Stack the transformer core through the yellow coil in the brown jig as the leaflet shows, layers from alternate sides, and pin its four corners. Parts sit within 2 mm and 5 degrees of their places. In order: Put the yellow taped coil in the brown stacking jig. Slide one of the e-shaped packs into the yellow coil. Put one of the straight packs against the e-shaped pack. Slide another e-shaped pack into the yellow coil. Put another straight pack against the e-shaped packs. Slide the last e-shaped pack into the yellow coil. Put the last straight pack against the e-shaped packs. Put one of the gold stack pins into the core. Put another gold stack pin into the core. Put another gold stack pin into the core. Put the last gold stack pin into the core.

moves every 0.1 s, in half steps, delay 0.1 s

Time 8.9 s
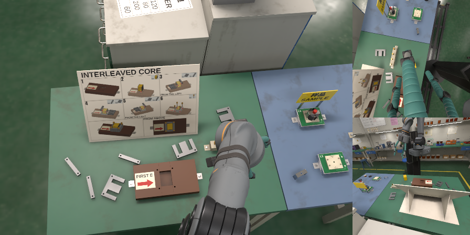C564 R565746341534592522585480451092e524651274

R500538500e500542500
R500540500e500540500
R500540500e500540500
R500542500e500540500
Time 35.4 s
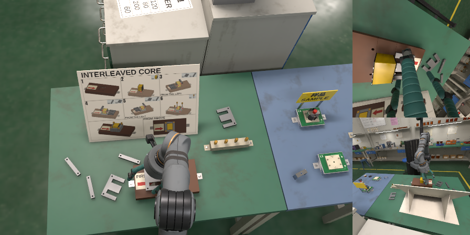C564 R487812343468594496464484408098e509711295

R512500501
R518500501500500498500
R502498500500500498500
hold
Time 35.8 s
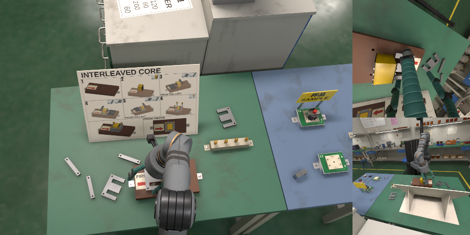C564 R488812343466594496464483408098e510711295

hold
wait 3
R502500500
R500500498500498500500
R502500498
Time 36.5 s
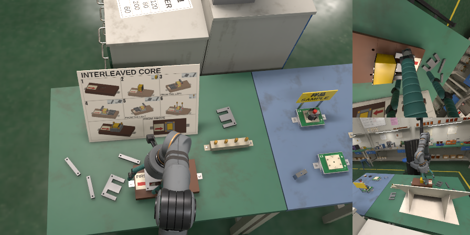C564 R488812343467594496464483408098e509711295

R504500500
R508498501
R510498501
R512498501
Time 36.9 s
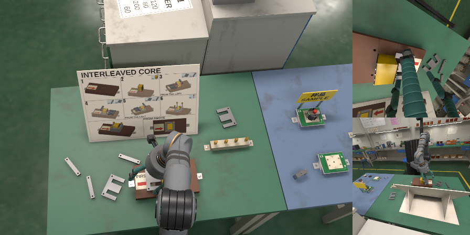C564 R489812343467594495465483408098e510711295

R512498501
R512498501
R510500501
R510500501
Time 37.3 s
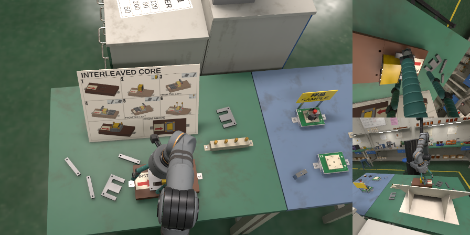C564 R491812343467594495464483408098e511711296

R512500501
R512498501
R512498503
R512498503
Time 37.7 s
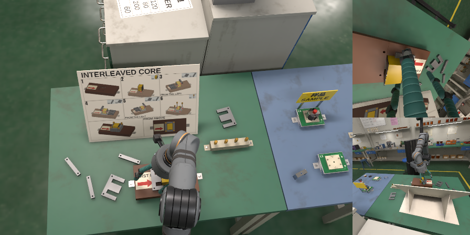C564 R493812343467594495465483408098e512711296

R512500501
R510500501
R510498501
R510498501
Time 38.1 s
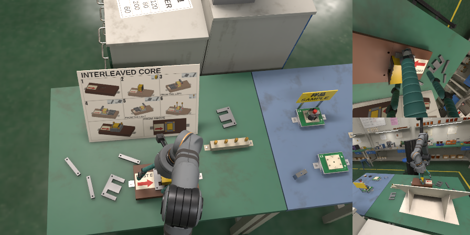C564 R496812344467594495465483408098e513711297

R510500501
R508500501
hold
R502498500
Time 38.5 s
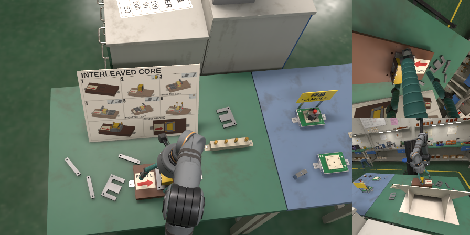C564 R498812344467594495465483408098e514711297

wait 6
R500498500502500500500
hold
R500500500500500500513
hold
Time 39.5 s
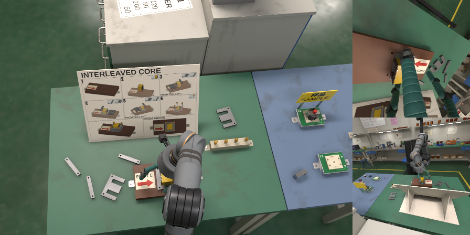C564 R498812344467594496465484408098e514711297

hold
hold
hold
hold
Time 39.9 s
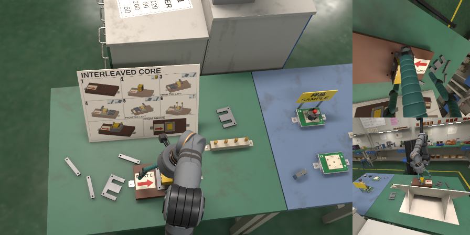C564 R498812344467594496465483408111e514711297

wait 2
R498492500500498500500
R496482502500496500500
R492464505500490502500
R484450507498482502500
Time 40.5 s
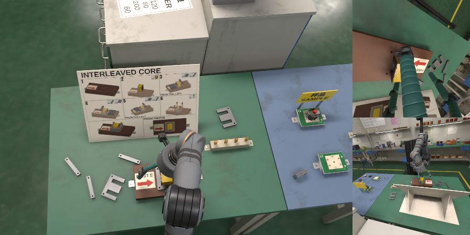C564 R497810344467594495466484407111e514711297

R475444512498474502500
R469448514498468502500
R467464516496464502500
R467482516496464504500
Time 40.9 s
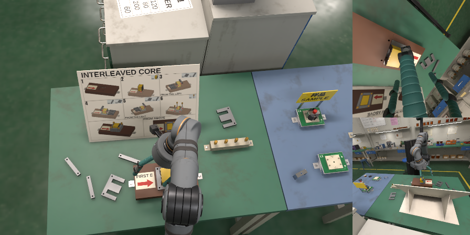C564 R493799347467594489483483403111e513710299

R467498516496464504500
R467506516496464504500
R465510519498464504500
R465510519498464504500
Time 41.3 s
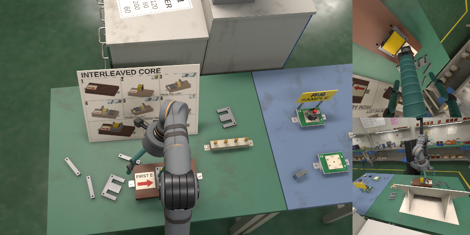C564 R486797350470593478510480403111e511715309

R467510516498464504500
R469510518498464504500
R467514518498464504500
R467518518498464504500
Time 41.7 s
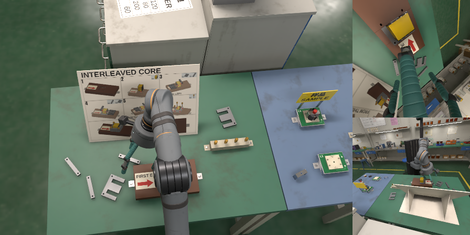C564 R479799354476592468537479410111e507721320

R469524518498466504500
R471530516498468504500
R477532514498474502500
R483530509498482502500
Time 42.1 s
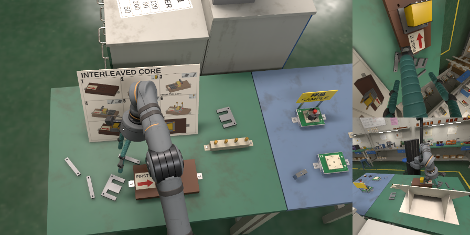C564 R472804358483591461560478423111e503731331

R490522507500490502500
R496514504
R498506502
R500502500
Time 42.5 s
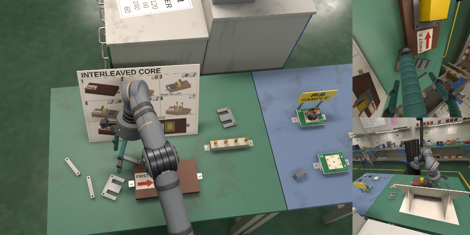C564 R470810359486590459567478429111e500736334

hold
hold
hold
R500504500500500500496
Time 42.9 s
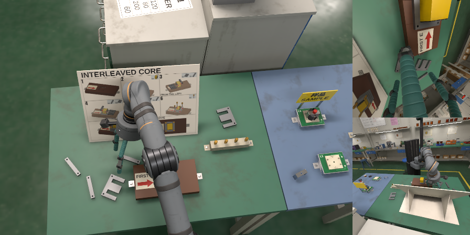C564 R470810359486590459567478429111e500736334

R500508500
R500518500
R500526498
R500528500
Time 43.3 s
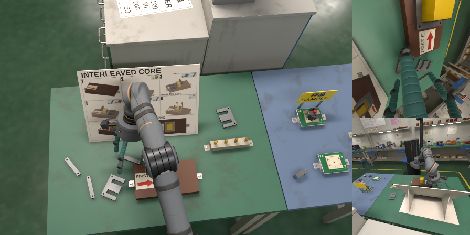C564 R470813359486590459567478429107e500737334

R500526500
R500520500
R500512500
R500506500
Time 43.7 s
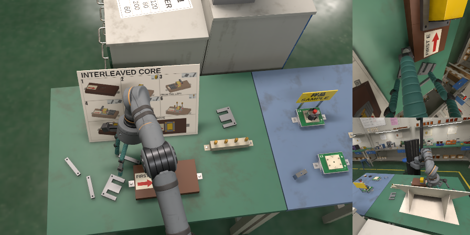C564 R470818359486590459567478429107e499738335

hold
hold
R500498500500500500479
hold
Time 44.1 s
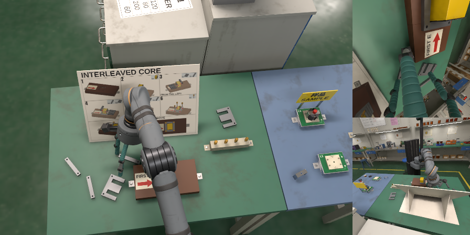C564 R470818359486590459567478429107e499738335

hold
hold
hold
hold
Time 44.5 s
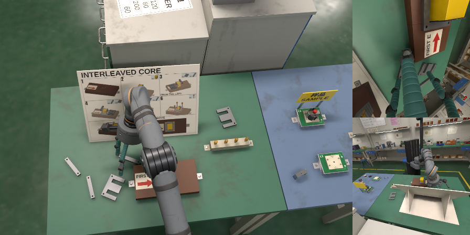C564 R470818359486590459567478429099e499738335

hold
hold
R500492500
R500480500
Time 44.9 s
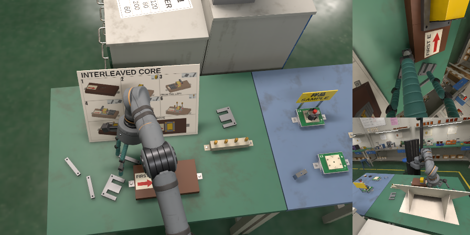C564 R470818359486590459567478429098e499738335

R502462500500496502500
R508450497500492500500
R516454495498484500500
R522466492498476500500
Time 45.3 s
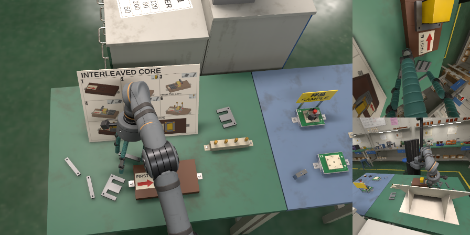C564 R471809359487590459570479432098e500736334

R527480492498470500500
R529486492500466500500
R531490490500464500500
R533490490498462498500
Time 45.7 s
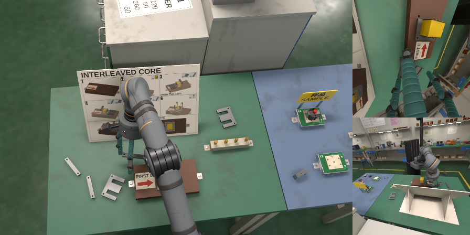C564 R477805357496590457584479450098e502735335

R533490492498462498500
R531492492500464498500
R531492490500464500500
R533492492500464500500
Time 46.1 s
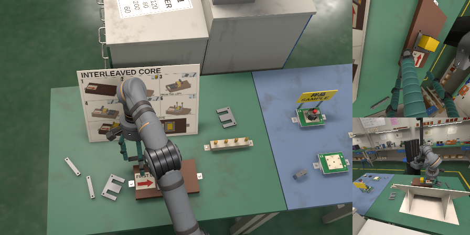C564 R484803355509590458594479475098e502733333

R534490494500464500500
R533490492500464498500
R531490492500464498500
R531490492500464498500
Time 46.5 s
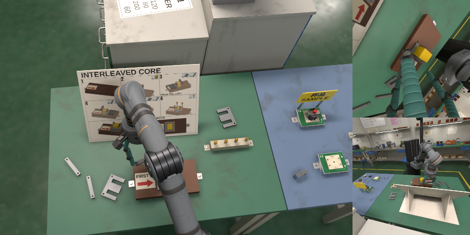C564 R491801354520590462598479502098e502728330

R534490494500464500500
R531490492500464500500
R531490492500464500500
R532490494500464498500
